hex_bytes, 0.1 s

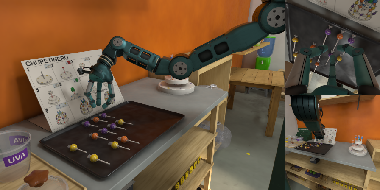R -176 322 824, -11 98 -14, 71 18 68, 29, tips 0 -23 152, 20 11 152, -19 11 152. Base. Camera 1237, 0 33 94, 100 1 0

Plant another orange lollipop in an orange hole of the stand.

876846831837807814CE3800800800800800800800800800800800800
